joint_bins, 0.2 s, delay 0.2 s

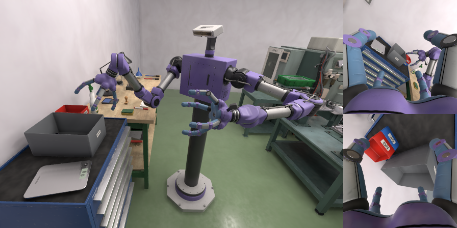R joints 48 -1 96 44 -156 -3, 712 -339 213, 43 -33 -84, 58 81 -3, 195, tips 0 -108 178, 108 0 179, 0 107 179, -107 0 179. L joints -7 82 124 4 13 -112, 606 248 301, 71 -70 5, -4 3 100, 164, tips 0 92 178, 92 0 179, 0 -92 179, -92 0 179. Camera 1136 573 610, -70 -55 -46, -64 77 5

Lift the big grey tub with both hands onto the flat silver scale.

124 120 132 107 142 100 255 128 128 128 128 128 128 128 128 128 128 128 128 132 97 134 196 97 67 215 128 128 128 128 128 128 128 128 128 128 128 128
